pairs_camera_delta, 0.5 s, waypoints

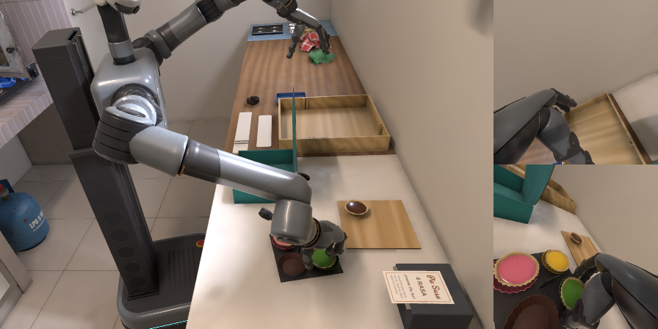R 178 216 860, 10 80 59, 80 -42 43, 60, tips 17 7 124, 27 82 124, 6 84 125, -13 40 63. L 192 -353 1134, 8 82 57, -98 17 -11, 96, tips 17 13 122, 29 -106 123, 6 -107 125, -18 -107 121. Base. Camera 712, -8 -82 -57

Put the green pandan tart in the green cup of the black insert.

R: position x=+0 y=-25 z=-15 rotation rx=-0.1 ry=-0.2 rz=+0.2 grip=+2 thumb thumb_x=+0 thumb_y=+2 thumb_z=+0 index index_x=+1 index_y=+3 index_z=+0 middle middle_x=+0 middle_y=+4 middle_z=+0 ring ring_x=+0 ring_y=+0 ring_z=+3 | L: position x=+1 y=+0 z=+0 | base forward=+0 left=+0 turn_left=+0.0
